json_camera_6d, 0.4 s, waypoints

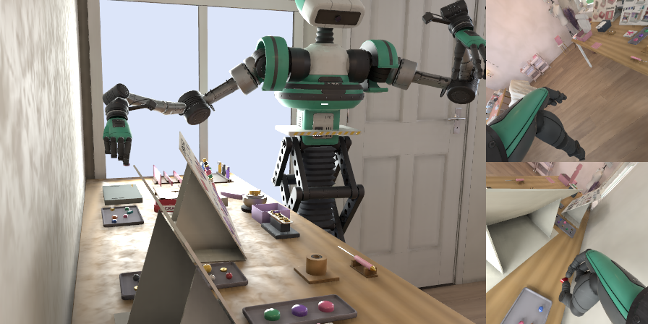R -333 11 1296, -1 99 15, 30 15 -94, 2, tips 18 34 106, 18 57 108, 6 45 65, -10 42 57, -22 41 52. L 650 -251 1329, -1 99 16, -21 -15 97, 96, tips 15 12 123, 21 -106 124, 4 -106 125, -13 -107 122, -28 -104 102. Base. Camera 391, 1 -99 -15
{"right": {"position": [-0.333, 0.011, 1.296], "rotation": [0.953, -0.033, 0.300, 0.301, 0.150, -0.942], "gripper": 0.002, "thumb": [0.018, 0.034, 0.106], "index": [0.018, 0.057, 0.108], "middle": [0.006, 0.045, 0.065], "ring": [-0.010, 0.042, 0.057], "little": [-0.022, 0.041, 0.052]}, "left": {"position": [0.650, -0.251, 1.329], "rotation": [-0.978, 0.026, -0.207, -0.208, -0.153, 0.966], "gripper": 0.096, "thumb": [0.015, 0.012, 0.123], "index": [0.021, -0.106, 0.124], "middle": [0.004, -0.106, 0.125], "ring": [-0.013, -0.107, 0.122], "little": [-0.028, -0.104, 0.102]}, "base": [0.000, 0.000, 0.000]}

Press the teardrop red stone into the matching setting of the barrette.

{"right": {"position": [-0.291, -0.059, 1.257], "rotation": [0.700, -0.105, 0.706, 0.714, 0.120, -0.690], "gripper": 0.000, "thumb": [0.018, 0.036, 0.104], "index": [0.019, 0.054, 0.106], "middle": [0.006, 0.045, 0.065], "ring": [-0.010, 0.041, 0.058], "little": [-0.021, 0.041, 0.052]}, "left": {"position": [0.650, -0.251, 1.329], "rotation": [-0.978, 0.026, -0.207, -0.208, -0.153, 0.966], "gripper": 0.096, "thumb": [0.015, 0.012, 0.123], "index": [0.021, -0.106, 0.124], "middle": [0.004, -0.106, 0.125], "ring": [-0.013, -0.107, 0.122], "little": [-0.028, -0.104, 0.102]}, "base": [0.000, 0.000, 0.000]}
